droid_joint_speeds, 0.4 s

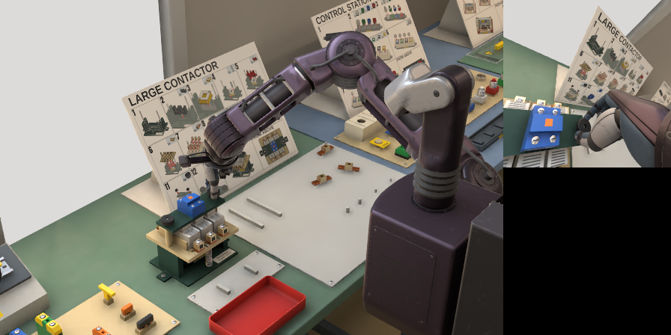R joints 125 6 -128 94 90 -72 116, 539 -9 133, 0 0 -100, 82 -57 0, 11, tips 13 23 104, 12 56 105, 6 37 57, -8 34 51, -17 33 47. Torso joints 606. Base. Camera -394 896 979, 58 -63 -52, -74 -67 -1

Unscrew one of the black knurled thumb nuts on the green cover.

[-0.15, 0.70, 0.17, 0.32, -0.40, 1.04, -1.92, 1.00, -0.001, 0.006, -0.002, 0.004, -0.009, -0.001, 0.000, 0.003, -0.004, 0.001, 0.002, -0.005, 0.000, 0.002, -0.002, 0.001, 0.000, 0.000, 0.000]
